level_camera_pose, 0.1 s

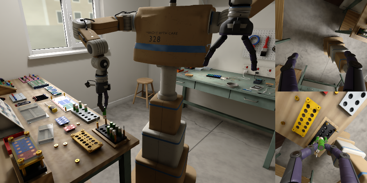R -173 402 796, 0 100 0, 20 0 98, 12, tips 0 -15 145, 0 14 146. L 312 129 582, 0 100 0, -90 0 43, 126, tips 0 75 146, 0 -74 147. Base. Camera 1371, 0 36 93, 100 0 0
R457601449500600500520500598012t500500500i500500500 L578532396500600500410500543126t500500500i500500500 B500500500

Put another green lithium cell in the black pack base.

R458604448500600500519500598000t500514494i500478490
